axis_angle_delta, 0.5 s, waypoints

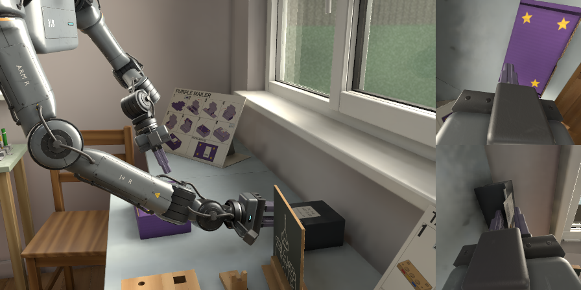R 638 -141 78, 93 32 -17, 16 5 99, 26. L 326 56 131, 41 -20 -89, -88 -34 -32, 0. Base. Camera 453 -1025 525, 2 96 -29, 100 -2 -1

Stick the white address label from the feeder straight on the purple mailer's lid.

right position: 0.0 -0.1 0.0; rotation: -0.60 0.76 -0.24 0.1; gripper: 0.2
left position: 0.0 0.0 0.0; rotation: -0.91 -0.18 -0.37 0.2
base: 0.0 0.0 0.0
